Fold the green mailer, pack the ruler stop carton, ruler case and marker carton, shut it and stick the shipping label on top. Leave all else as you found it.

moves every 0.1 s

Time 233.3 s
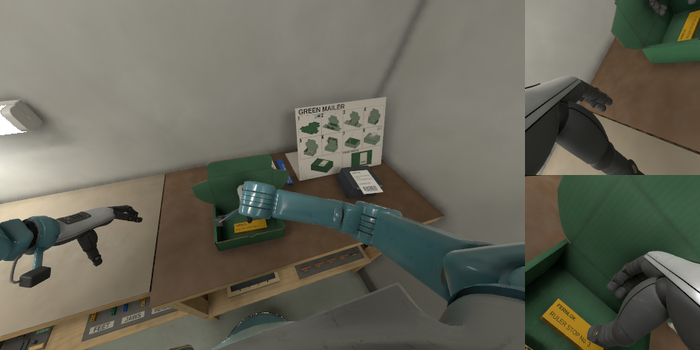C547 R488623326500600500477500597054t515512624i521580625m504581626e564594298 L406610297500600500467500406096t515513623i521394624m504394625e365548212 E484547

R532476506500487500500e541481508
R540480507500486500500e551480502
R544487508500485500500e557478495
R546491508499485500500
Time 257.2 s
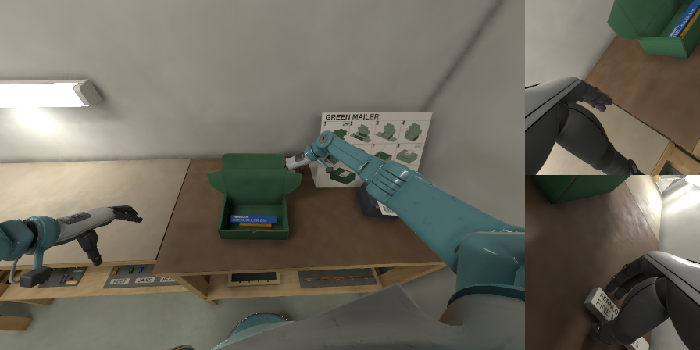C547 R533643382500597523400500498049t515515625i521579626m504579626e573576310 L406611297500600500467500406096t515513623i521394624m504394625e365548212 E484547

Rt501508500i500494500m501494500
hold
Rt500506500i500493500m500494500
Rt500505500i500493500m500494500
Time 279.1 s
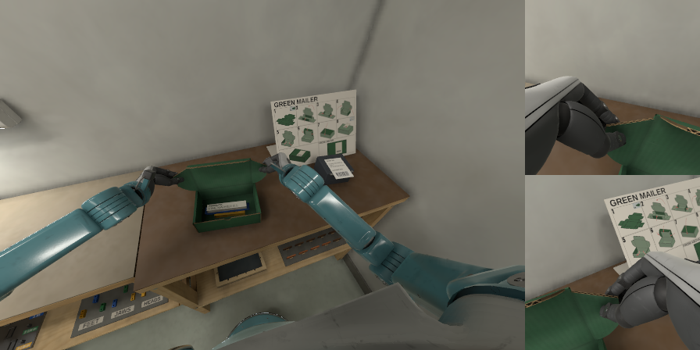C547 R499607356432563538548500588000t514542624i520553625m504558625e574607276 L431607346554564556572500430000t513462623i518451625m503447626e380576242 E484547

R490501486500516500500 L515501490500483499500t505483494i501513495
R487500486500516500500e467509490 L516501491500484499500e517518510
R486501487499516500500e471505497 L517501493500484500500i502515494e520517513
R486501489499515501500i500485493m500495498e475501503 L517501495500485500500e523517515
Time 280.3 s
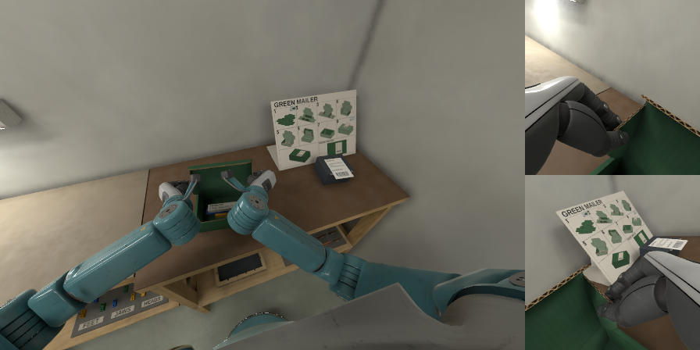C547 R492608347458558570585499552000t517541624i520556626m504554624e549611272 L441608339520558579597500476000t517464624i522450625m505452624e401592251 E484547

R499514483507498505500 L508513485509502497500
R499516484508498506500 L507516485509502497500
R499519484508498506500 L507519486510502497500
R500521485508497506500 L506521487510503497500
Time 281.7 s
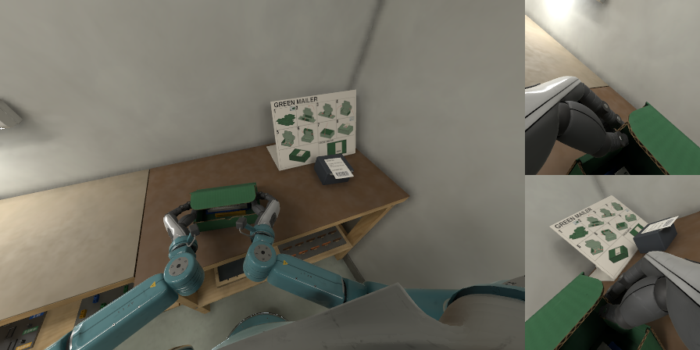C547 R493620336449531580585500553000t514541624i519556626m504555625e562614259 L442620329524531592597500475000t515465625i522450626m505450625e402603231 E484547

L506503500t500501500i500499500e506505493
L504503500499502500500t500502500i500499500m500498499e506505493
Lt500502499m500498499e505504494
L502503498t500505500i500496500m500493500
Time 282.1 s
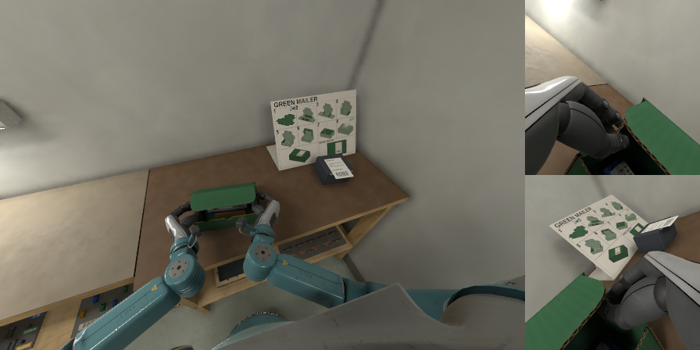C547 R493621336449531580584500553000t514541624i519556626m504555625e562614259 L444621328525532591596500473006t515467625i523445627m505448625e405606228 E484547

L503503492t500510500i499486499m500487501e505505488
L503503485499501500500t500514500i499485497m500484500e502504483
Rt502516494i501482493 L503502478498505501500t500513500i498480497m500483500
L498500474496510502500t500507500i497482496
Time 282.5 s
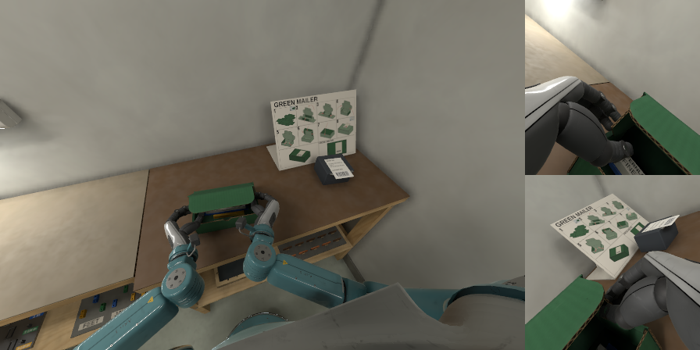C547 R493621336449532580584500554000t514540624i520554625m504555625e562614259 L445622322528533590595500470034t515480625i522430625m504432625e404606222 E484547

L480500474494513502500t500502500i499494500
Rt499519493i495487494 L466497476492513504500t500498500i500502501
L477485483493512508500i501506502e463469482
L498473488494511512500i501504501e478479495
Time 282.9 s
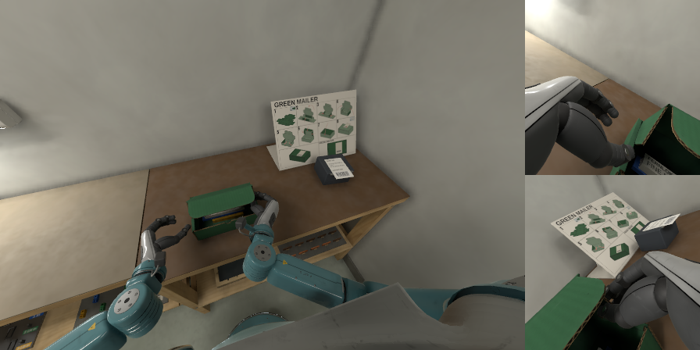C547 R493621336448532579584500554000t516540624i521553625m504554624e563614259 L436620312541544580588503453041t515481625i521424625m504426625e388594212 E484547

Rt500518493i498485493m500499500 L512469489494511514500e487487504
R501502500 L516471489494511514500e491491509
L516474496495510514500e495495516
L516476505495510514500e499497525
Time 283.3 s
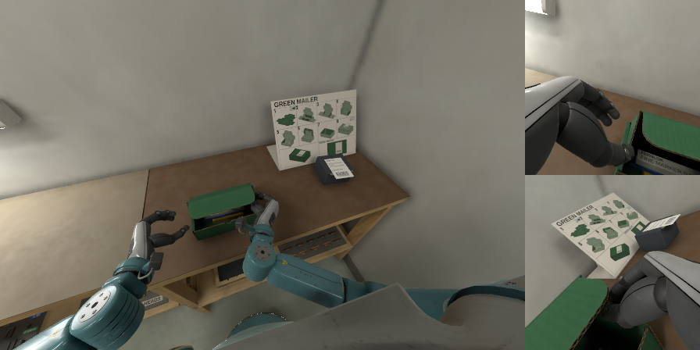C547 R493620336448532579584500555000t514540624i519553625m504554624e562614259 L442608307542559569578516439040t515480625i521426625m504426625e383590216 E484547

L517477513495510514500e502498533
L517478517495510514500
L520478517495511514500
L523478513495511514500
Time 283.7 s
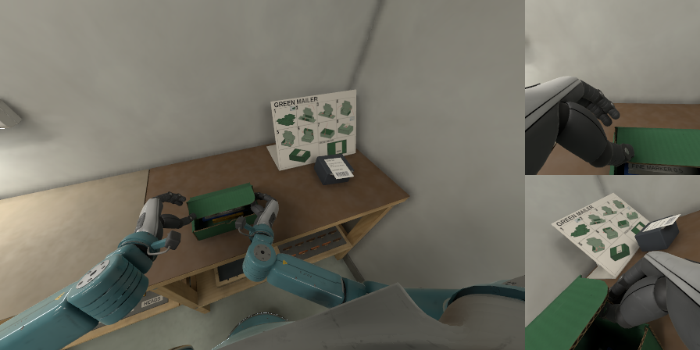C547 R492621336448532580584500555000t514540624i519553625m504554624e562614259 L449599313538572558563526427040t515480625i521426625m504426625e386589232 E484547

L527479508495510514500
L530480503494510514500e521495547
L533481499494510514500e524493547
L535483494495510514500e529492544
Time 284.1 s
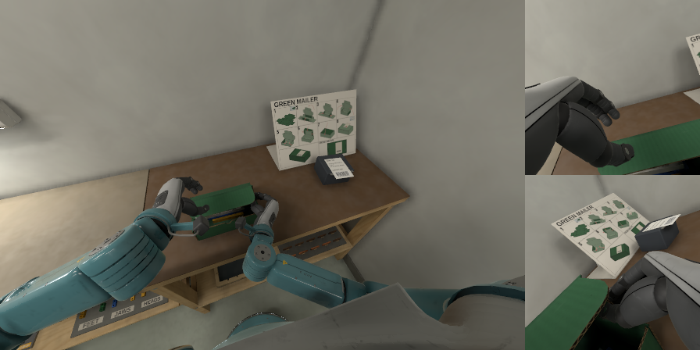C547 R492621336448532580584500554000t514540624i519553625m504554624e562614259 L461591314529584547546531417040t515480625i521426625m504426625e394588251 E484547

L535487490495510514500e529488541
L532490491495510514500e527484539
L524494507494510514500
L516498525494510514500
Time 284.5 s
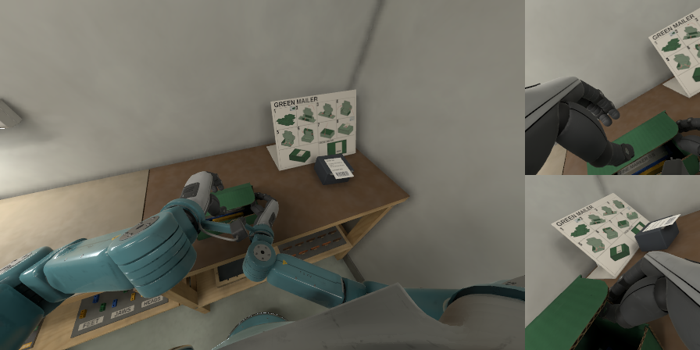C547 R492621336448532580584500555000t514540624i519553625m504554624e562614259 L474587312516591537526532409040t515480625i521426625m504426625e406582267 E484547

L510502534494511514500
Ri501484493 L508507535495511514500
L505516530495510513500
L504523523496509512500
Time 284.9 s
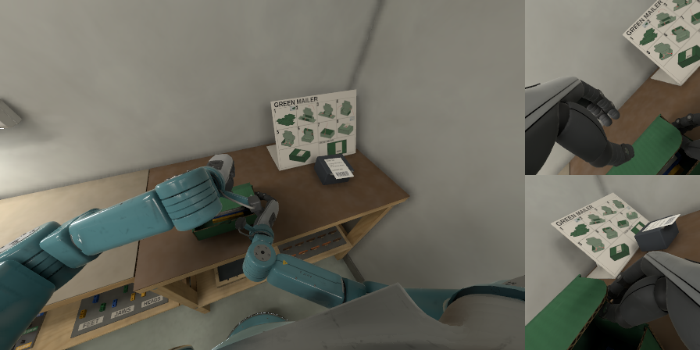C547 R493621336448532579584500554000t516540624i524553625m504554624e562614259 L477590325501596528505527404040t515480625i521426625m504426625e410575274 E484547

Ri496487494 L501525514498506508500e500499500
L500523507e497504496
L499514502
Ri498485493m500500499 L499506500500500499500
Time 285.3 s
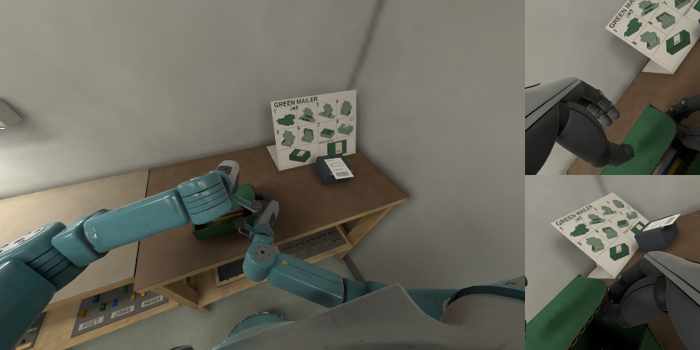C547 R493621336448532579584500554000t515540624i521553625m504554624e562614259 L478599329495596526498526403040t515480625i521426625m504426625e410576273 E484547

L500501500
hold
hold
hold
R500501501500498500500t500509497i498493497 L499504498500495500500
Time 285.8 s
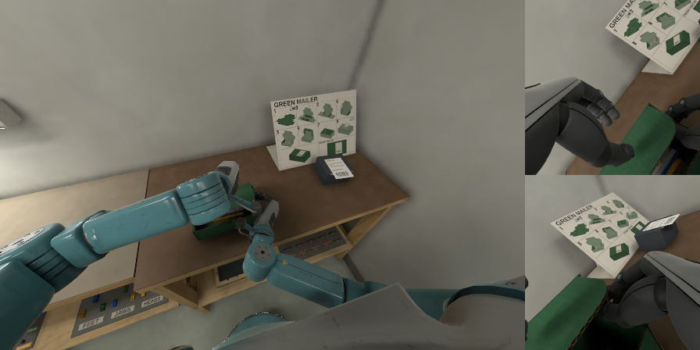C547 R493621336448532579584500555000t516540624i522553625m504554624e562614259 L477599329496597526499526403040t515480625i521426625m504426625e410576273 E484547

R500501501500496500500t499500500i499500500 L499508496501491500500
R500501501500493500500t500499500i500501500m500501500 L499509495501489501500
R500501501500491499500t500498500i501501500m500502500 L499508495501490501500
R500502501500490499500i501502499m500503500 L499506497501493500500
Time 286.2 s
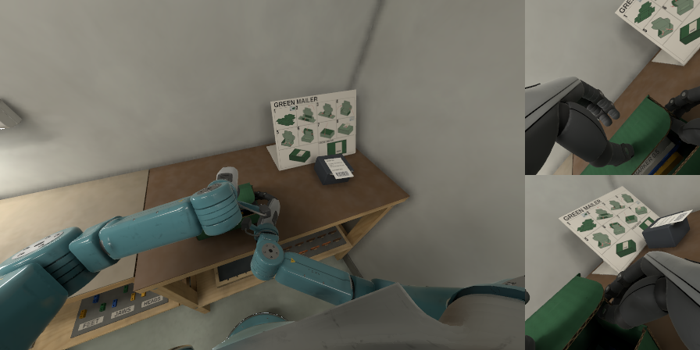C547 R492621336440532574578500563003t516538625i522555626m504556624e567613260 L477603327492596526513527405039t515480625i521426625m504426625e414579273 E484547

R500502499500490500500t500498499i500502499m500504500
R502502493t499491500i500510500m500509501 Lt500501500
R505501485500497500500t499486500i499516499m500514501
R509500479499495499500t500484500i498519499m500515501e522496493
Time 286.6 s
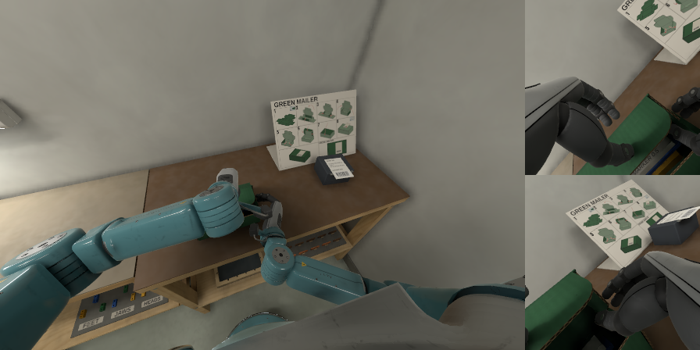C547 R494622332434533568572500570024t515528625i522567625m504567625e573612259 L477603327492596526514527405039t515480624i521426625m504426625e415580273 E484547

R515500478497490497500i499511500e534491497
R530500488496487495500i499504501e551480504 Lt500501500
R542497495495486493500i500499501e562468510
R535483488496487491500t500499500e554466511
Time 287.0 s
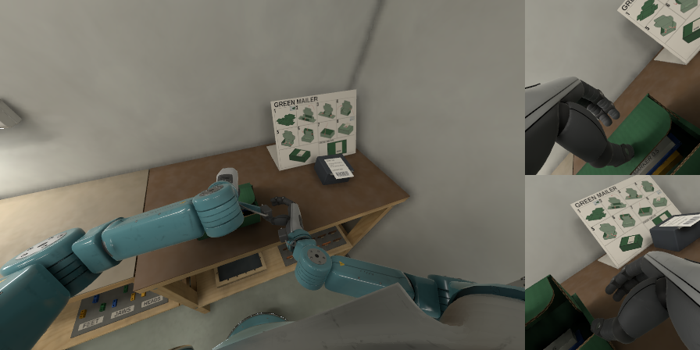C547 R507621326426543553558499582039t515520624i521575625m504574625e593604260 L477603327492596526514527405040t515481624i521426625m504426625e414580273 E484547

R519472477497487488500
R506472485497487487500
R501478501498487487500
R497483514498487488500
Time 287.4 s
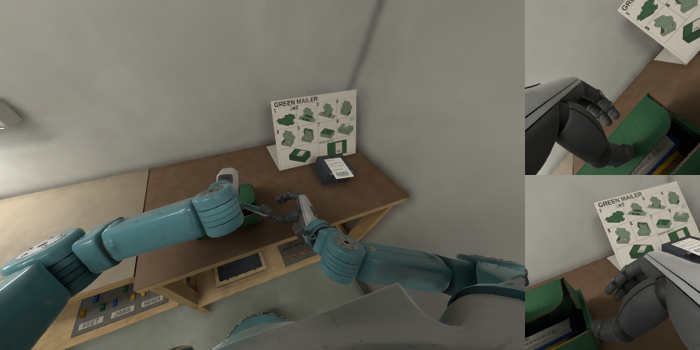C547 R510611321427558536541494591040t515520624i521574625m504574625e605594266 L477603327492596526514527405040t515481624i521426625m504426625e415580273 E484547

R494484519498487488500
R492487515498487488500
R492492507497487487500
R495499499497487487500
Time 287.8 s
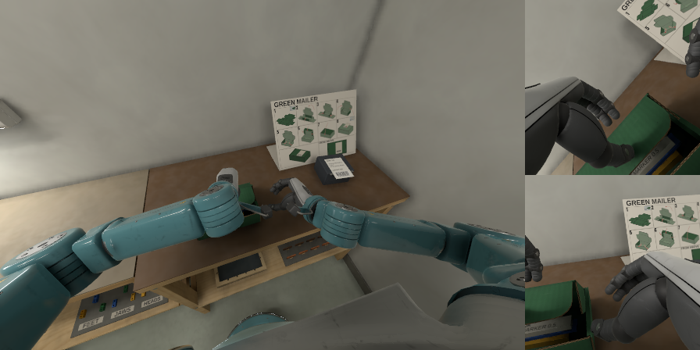C547 R507607325434572521521492597040t515520624i521574625m504574625e605587279 L477603327492596526514527405040t515481624i521426625m504426625e415580273 E484547

R496503495498486488500e501485517
R495505499498486488500e498487517
R492507508497487487500e493490520
R487510524497487487500 L500500500
